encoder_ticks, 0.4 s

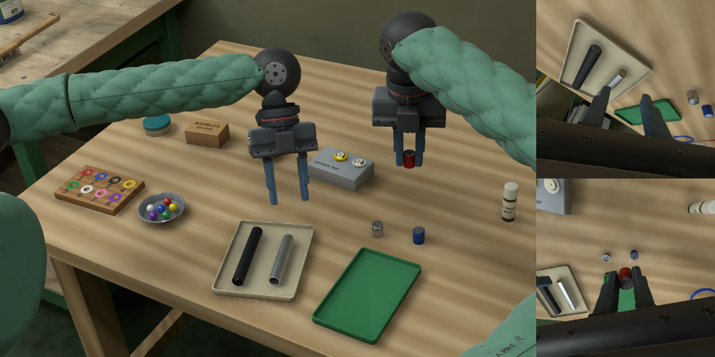R joints 98 23 -93 84 97 -90 -143, 868 1 161, 0 0 -100, 41 -91 0, 19. L joints 87 44 -87 94 116 -91 -85, 768 177 87, -37 -29 -88, 70 -71 -6, 43. Torso joints 527. Camera -45 -472 900, 61 52 -60, 58 -81 -11
3162,2307,991,2999,3148,1018,418,19,3038,2552,1052,3119,3364,1012,1084,43,527

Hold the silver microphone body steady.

3164,2312,992,3004,3149,1015,416,13,3019,2541,1068,3170,3362,948,910,43,526
